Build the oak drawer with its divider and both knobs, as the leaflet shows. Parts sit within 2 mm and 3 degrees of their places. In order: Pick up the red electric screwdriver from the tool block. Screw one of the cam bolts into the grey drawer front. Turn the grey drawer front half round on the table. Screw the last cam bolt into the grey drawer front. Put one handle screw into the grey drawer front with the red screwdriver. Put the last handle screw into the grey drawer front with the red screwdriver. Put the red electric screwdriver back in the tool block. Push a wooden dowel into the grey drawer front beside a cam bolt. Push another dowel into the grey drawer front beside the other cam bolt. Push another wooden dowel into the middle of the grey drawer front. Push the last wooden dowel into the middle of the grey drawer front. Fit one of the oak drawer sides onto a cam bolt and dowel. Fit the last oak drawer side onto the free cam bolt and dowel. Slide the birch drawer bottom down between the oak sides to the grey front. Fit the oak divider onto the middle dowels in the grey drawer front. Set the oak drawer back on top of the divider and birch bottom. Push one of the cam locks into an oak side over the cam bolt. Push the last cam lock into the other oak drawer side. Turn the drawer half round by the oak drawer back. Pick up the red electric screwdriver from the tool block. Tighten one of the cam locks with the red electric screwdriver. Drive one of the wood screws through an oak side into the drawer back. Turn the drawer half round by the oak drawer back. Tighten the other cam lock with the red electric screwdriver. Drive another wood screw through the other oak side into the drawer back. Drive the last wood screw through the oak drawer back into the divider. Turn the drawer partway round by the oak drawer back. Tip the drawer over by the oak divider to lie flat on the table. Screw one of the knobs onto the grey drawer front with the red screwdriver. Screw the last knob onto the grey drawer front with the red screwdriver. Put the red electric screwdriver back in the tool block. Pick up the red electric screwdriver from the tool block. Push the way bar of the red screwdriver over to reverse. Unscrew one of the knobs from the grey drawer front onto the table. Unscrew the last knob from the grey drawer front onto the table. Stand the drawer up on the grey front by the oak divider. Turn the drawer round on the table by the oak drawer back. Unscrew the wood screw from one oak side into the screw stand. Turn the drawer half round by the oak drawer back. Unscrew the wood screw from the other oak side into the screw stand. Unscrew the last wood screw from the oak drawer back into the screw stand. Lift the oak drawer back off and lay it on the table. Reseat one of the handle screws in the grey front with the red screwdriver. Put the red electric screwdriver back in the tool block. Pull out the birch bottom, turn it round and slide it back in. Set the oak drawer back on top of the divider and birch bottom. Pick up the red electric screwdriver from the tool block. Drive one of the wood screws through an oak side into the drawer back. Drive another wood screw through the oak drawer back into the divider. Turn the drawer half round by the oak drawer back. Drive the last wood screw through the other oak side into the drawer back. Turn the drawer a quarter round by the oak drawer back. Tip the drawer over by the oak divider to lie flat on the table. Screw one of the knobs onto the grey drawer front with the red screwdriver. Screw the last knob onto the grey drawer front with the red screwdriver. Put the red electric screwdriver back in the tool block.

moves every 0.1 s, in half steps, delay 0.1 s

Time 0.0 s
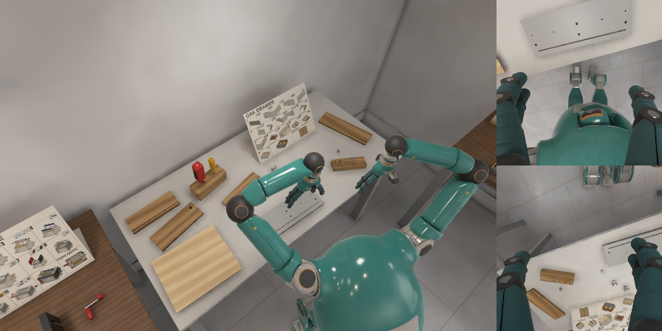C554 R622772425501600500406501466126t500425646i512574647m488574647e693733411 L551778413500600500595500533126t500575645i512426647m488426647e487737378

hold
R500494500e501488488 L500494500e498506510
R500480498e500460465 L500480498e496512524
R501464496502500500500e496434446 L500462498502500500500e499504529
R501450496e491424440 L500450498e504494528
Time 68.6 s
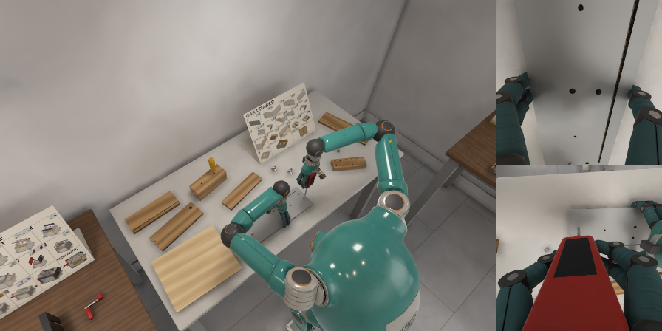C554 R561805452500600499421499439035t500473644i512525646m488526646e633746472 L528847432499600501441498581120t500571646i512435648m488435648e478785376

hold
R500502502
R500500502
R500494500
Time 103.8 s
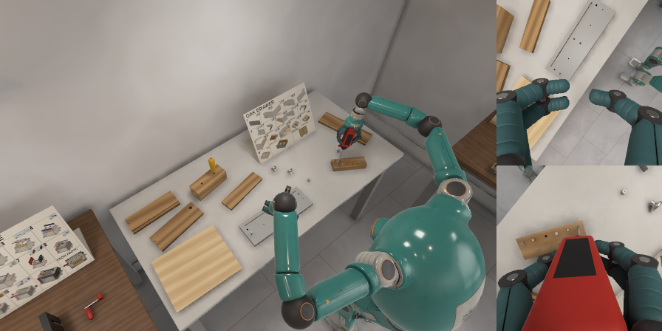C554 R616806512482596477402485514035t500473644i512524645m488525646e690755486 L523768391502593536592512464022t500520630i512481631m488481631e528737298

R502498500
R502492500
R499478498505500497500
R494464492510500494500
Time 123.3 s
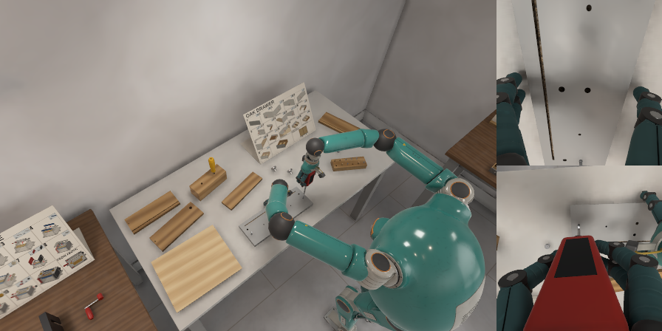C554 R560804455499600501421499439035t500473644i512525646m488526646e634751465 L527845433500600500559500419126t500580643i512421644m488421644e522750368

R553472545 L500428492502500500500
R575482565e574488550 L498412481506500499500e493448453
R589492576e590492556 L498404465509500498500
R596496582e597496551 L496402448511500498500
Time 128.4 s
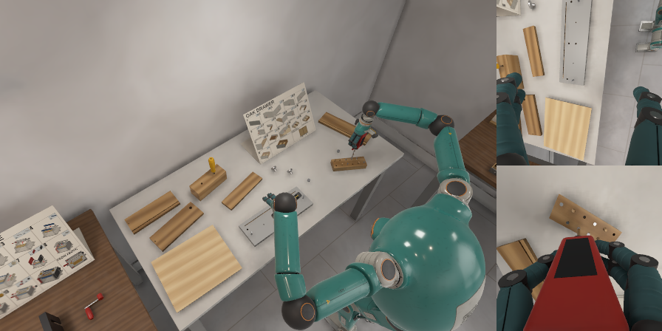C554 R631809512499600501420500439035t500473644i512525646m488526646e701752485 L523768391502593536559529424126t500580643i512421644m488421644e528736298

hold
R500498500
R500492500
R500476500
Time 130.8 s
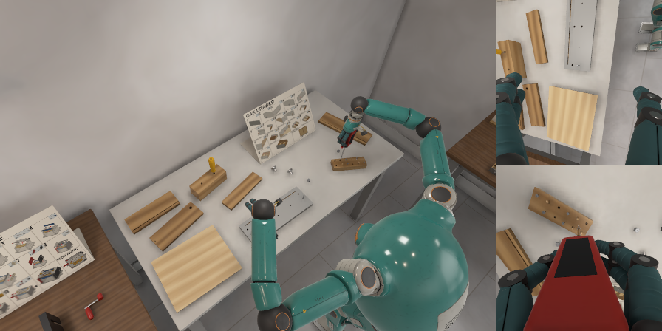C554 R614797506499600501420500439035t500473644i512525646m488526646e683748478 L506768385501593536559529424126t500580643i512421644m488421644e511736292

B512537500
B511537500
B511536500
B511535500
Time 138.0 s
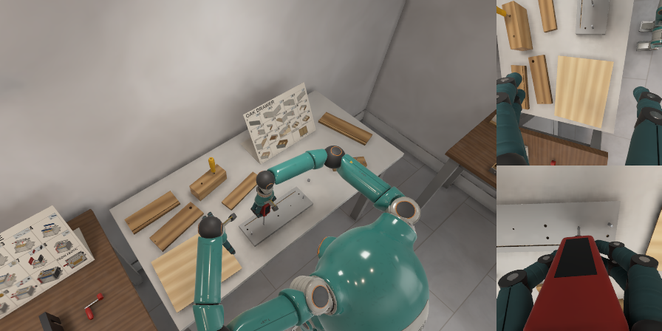C554 R509811419499600500420499439035t500473644i512525646m488526646e579754446 L468768371501593536559529424126t500580643i512421644m488421644e472736278

R493494494
R493494494
R493494494
R493488494
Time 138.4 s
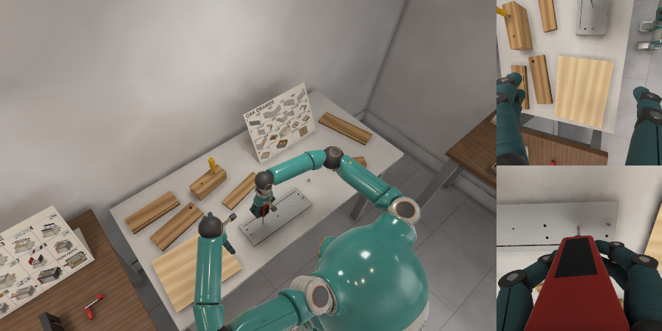C554 R508810418500600500420500439035t500473644i512525646m488526646e578754444 L468768371501593536559529424126t500580643i512421644m488421644e472736278

R492476492500500502500
R491464494
R491454494
R493460494
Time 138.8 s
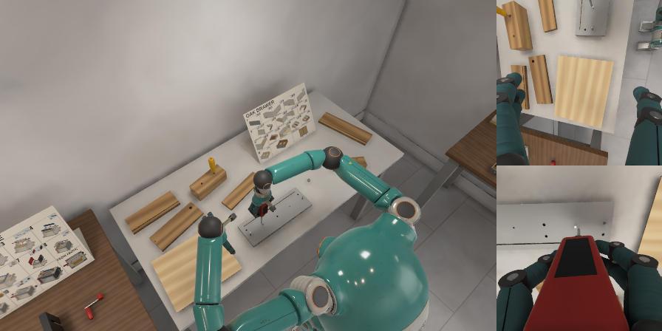C554 R506806417499600500420499439035t500473644i512525646m488526646e577752443 L468768371502593536559529424126t500580643i512421644m488421644e472736278

R497478497
hold
hold
hold
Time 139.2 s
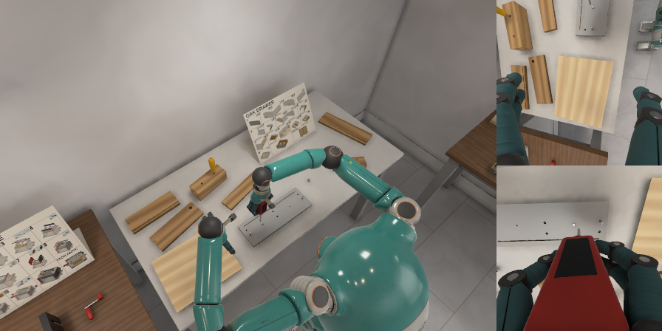C554 R505801416499600500420499439035t500473644i512525646m488526646e576749441 L468768371502593536559529424126t500580643i512421644m488421644e472736278

hold
R512494509500502500500
R529490523500506500500e527488525
R554484541500510500500e552484543
R573478556500512500500e570484553
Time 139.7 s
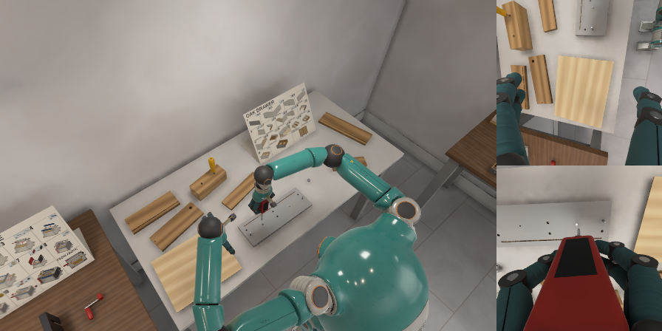C554 R507800417499600500420499440035t500473644i512525646m488526646e578748444 L467768371502593536559529424126t500580643i512421644m488421644e472736278

R587472566500514500500
R591474569500516500500
R591476569500516498500
R593476569500514498500
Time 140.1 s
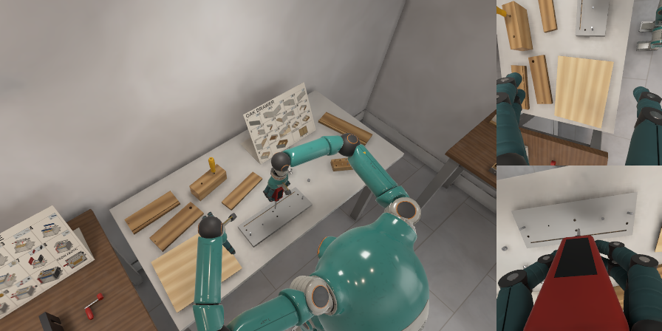C554 R526795431498600501414499450035t500473644i512525646m488526646e596746456 L468768371502593536559529424126t500580643i512421644m488421644e472736278

R591480567498514500500e599488532
R591482567500516500500e599486523
R593482569500516498500e601492517
R591486569500516498500e598496511
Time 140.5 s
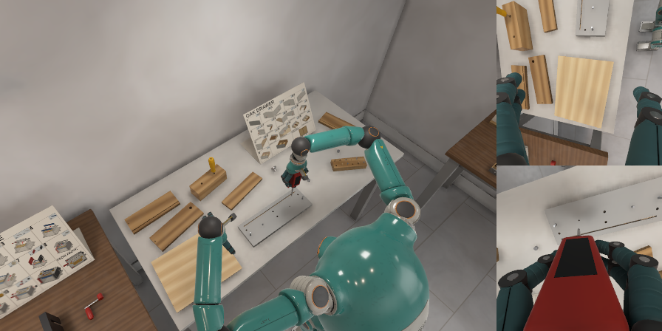C554 R543792444498600501409499458035t500473644i512525646m488526646e618744463 L468768371502593536559529424126t500580643i512421644m488421644e472736278

R592488571500516498500e602494503
R593492569499516498500
R593494569498516500500
R591500569500516500500
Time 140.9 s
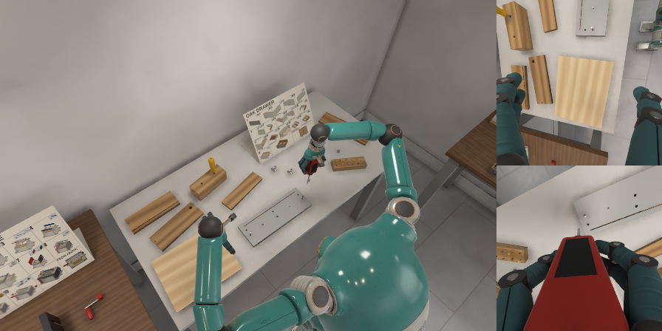C554 R566789461499600501404499471035t500473644i512525646m488526646e640743464 L468767371502593537559529424126t500580643i512421644m488421644e473736278

R591500569502514499500
R593504569500514498500
R595508569500516500500
R593510569500516500500
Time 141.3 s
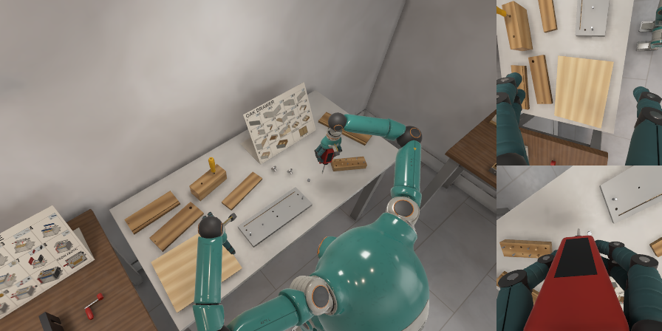C554 R586790476499600501402499482035t500473644i512525646m488526646e658744461 L468768371502593536559529424126t500580643i512421644m488421644e472736278

R591512569500516498500e556492472
R589514568500516498500
R591516569500516500500
R591518567500516500500
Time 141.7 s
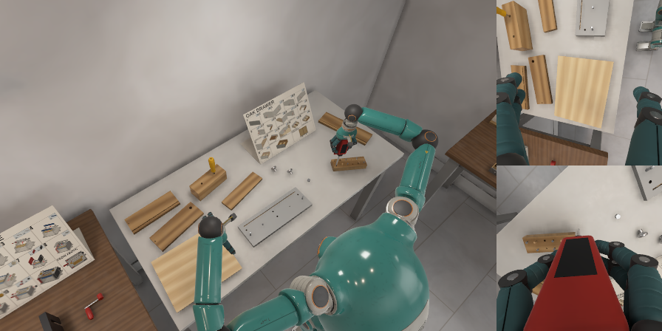C554 R603793489499600501400499493035t500473644i512525646m488526646e671743455 L468768371502593536559529424126t500580643i512421644m488421644e472736278

R593522567500516498500
R589524566500514498500
R586524563500514500500
R577520557502514500500
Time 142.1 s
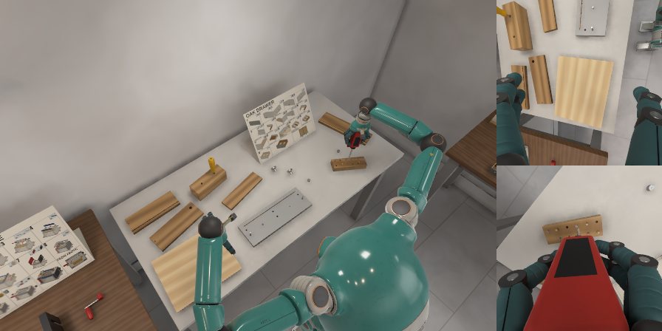C554 R626798505499600500400499506035t500473644i512525646m488526646e677744451 L468768371501593536559529424126t500580643i512421644m488421644e472736278

R558514542502510499500
R537508527500506498500
R516502512
hold
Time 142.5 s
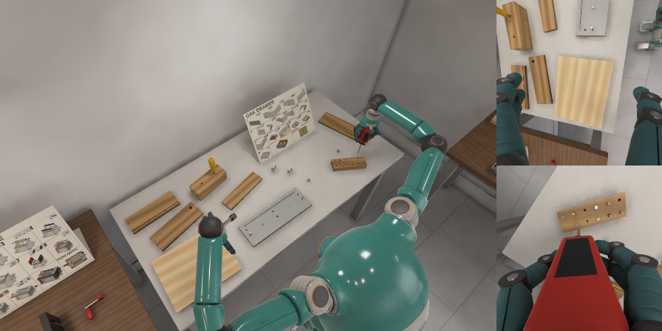C554 R638801514499600501401499513035t500473644i512525646m488526646e678746451 L468768371501593536559529424126t500580643i512421644m488421644e472736278

R498498500502500500500
hold
hold
R499506496
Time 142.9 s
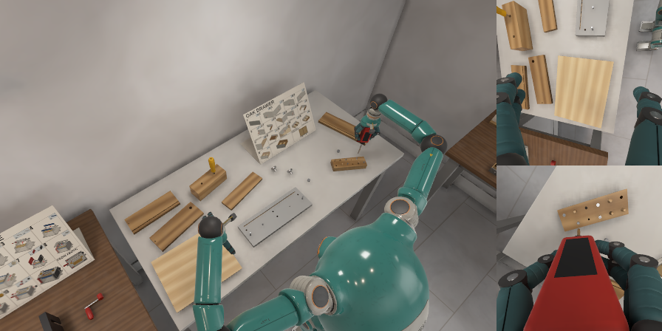C554 R639802515499600501401499513035t500473644i512525646m488526646e678746451 L468768371501593536559529424126t500580643i512421644m488421644e472736278

R500514492
R500518490
R500518490
hold
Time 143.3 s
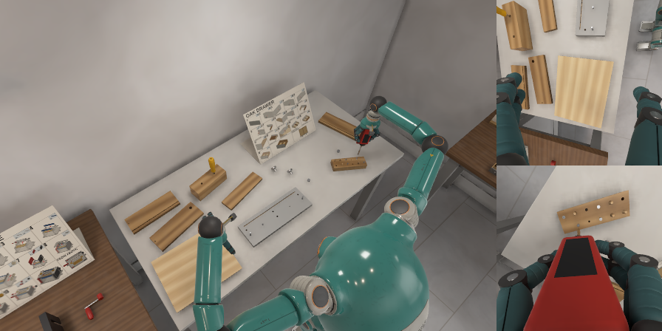C554 R639805514499600501401499513035t500473644i512525646m488526646e679746451 L468768371501593536559529424126t500580643i512421644m488421644e472736278

R499502498
hold
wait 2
R500500500
R500504500
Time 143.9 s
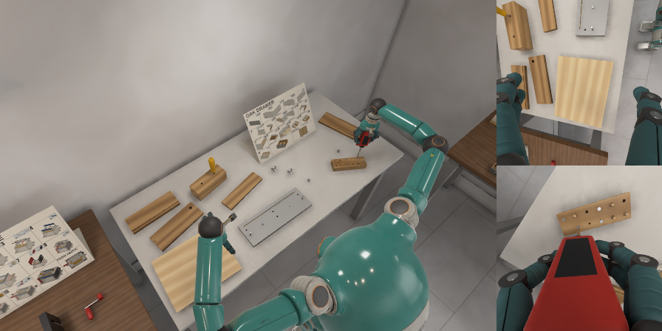C554 R639806513499600501401499513035t500473644i512525646m488526646e680746450 L468768371501593536559529424126t500580643i512421644m488421644e472736278

R500506498
R500508498
R500506500
R500506500
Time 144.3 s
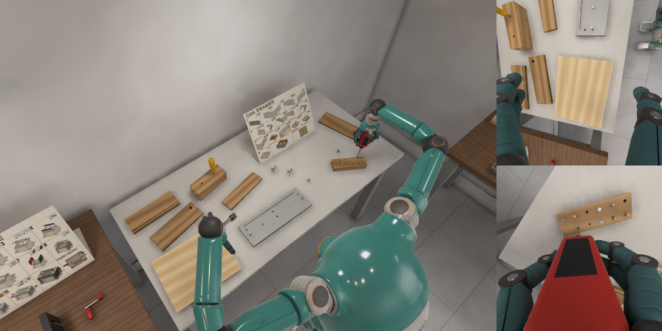C554 R639808513499600501401499513035t500473644i512525646m488526646e680746450 L468768371501593536559529424126t500580643i512421644m488421644e472736278

hold
hold
R500496500
R500488500
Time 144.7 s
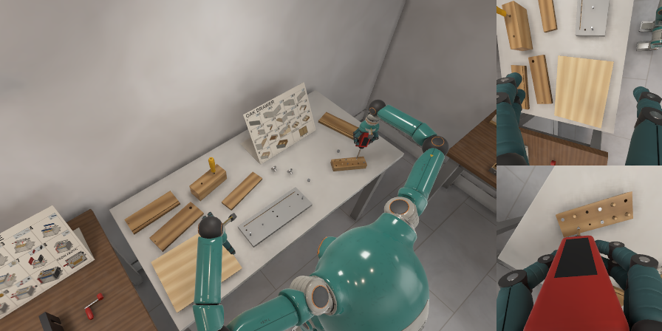C554 R639809513499600501401499513035t500473644i512525646m488526646e680747450 L468768371501593536559529424126t500580643i512421644m488421644e472736278

R500472500
R500460500
R498454500
R498456501
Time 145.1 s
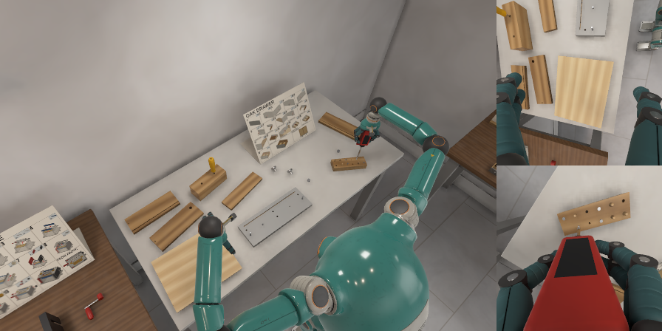C554 R639804513499600501401499513035t500473644i512525646m488526646e680746450 L468768371501593536559529424126t500580643i512421644m488421644e472736278

R500466502
R500478500
R500488500
hold
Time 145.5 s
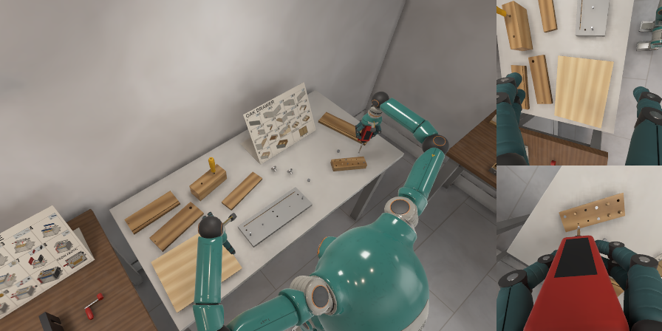C554 R639797514499600501401499513035t500473644i512525646m488526646e679745450 L468768371501593536559529424126t500580643i512421644m488421644e472736278

hold
hold
hold
R486494491500498500500
R470488479500494500500
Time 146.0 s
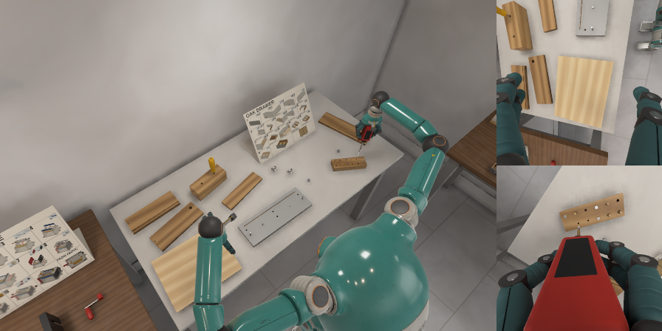C554 R639797514499600501401499513035t500473644i512525646m488526646e679745450 L468768371501593536559529424126t500580643i512421644m488421644e472736278

R444478460500486500500
R423472445500482500500
R410470438500480500500
R408472435500478500500
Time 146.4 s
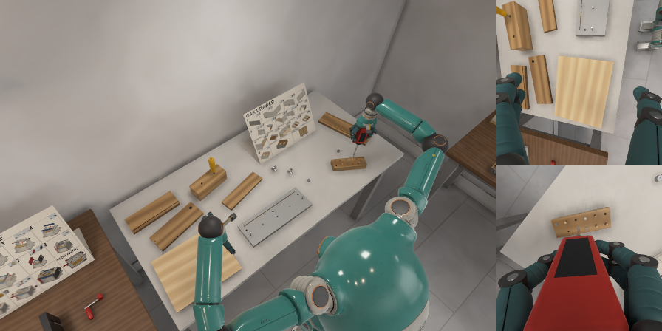C554 R628793506499600501400499505035t500473644i512525646m488526646e678744451 L468768371501593536559529424126t500580643i512421644m488421644e472736278

R405474433500478500500e469496517
R405478433500478502500e460494521
R403484432498478501500e451496525
R405490433498478500500
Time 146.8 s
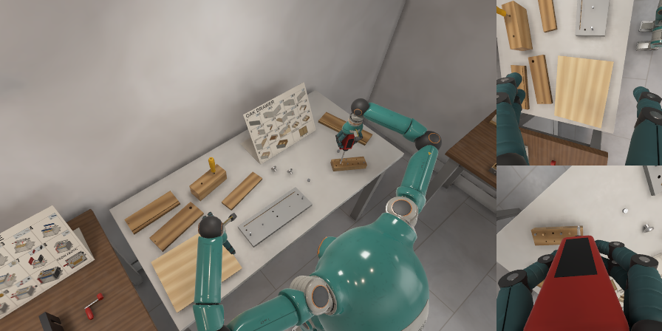C554 R610788493499600502400500490035t500473644i512525646m488526646e671743455 L468768371501593536559529424126t500580643i512421644m488421644e472736278

R403496432500478500500
R401504430500476500500
R405508433500476502500
R408514435500478502500i500464482e423506521
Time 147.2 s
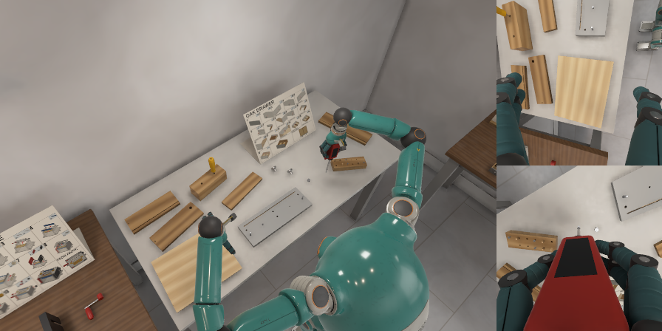C554 R586787477500600501404500471035t500473644i512525646m488526646e658744461 L468768371501593536559529424126t500580643i512421644m488421644e472736278

R407520433500478502500e418508518
R403526432500478500500e406512515
R403530432500478502500e407512509
R409536433498478500500
